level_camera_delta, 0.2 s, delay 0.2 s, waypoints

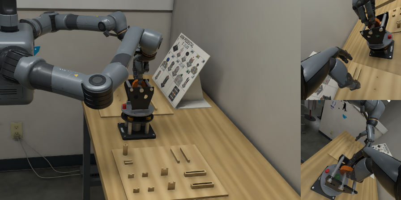R -7 624 1689, 0 100 1, -22 -1 98, 14, tips 16 32 123, 25 62 125, 6 62 125, -14 43 56. L -38 649 1909, -1 100 0, -90 -1 44, 75, tips 17 -1 123, 28 -92 125, 6 -92 124, -13 -40 67. Base. Camera 1723, 2 39 92, 100 -6 0

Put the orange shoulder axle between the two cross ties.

R500480499498500500515t501488500i501510500m500510500r500498504 L500500501500499500501t500500500i500500500m500500500r500500500 B500500500
